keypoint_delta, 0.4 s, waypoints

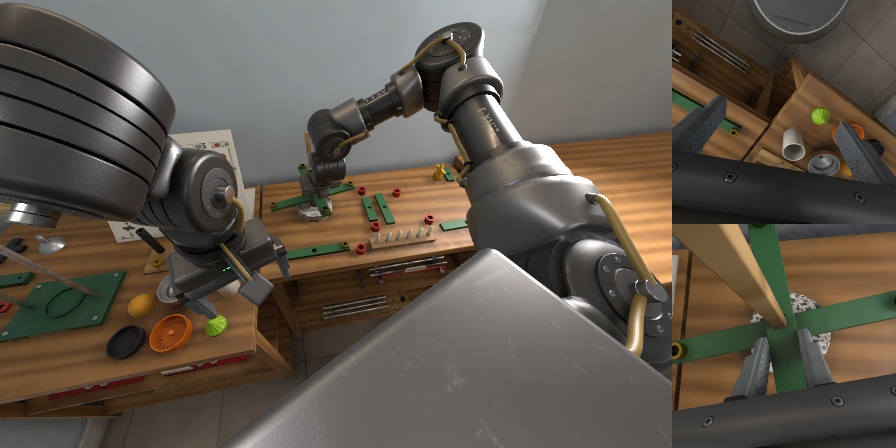R -66 480 544, -22 82 53, 93 0 38, 29. L -137 339 151, 0 100 0, -84 0 -54, 110. Camera 591, 0 76 65, 100 0 0

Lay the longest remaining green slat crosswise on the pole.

R500501499489499497515499506 L500500500
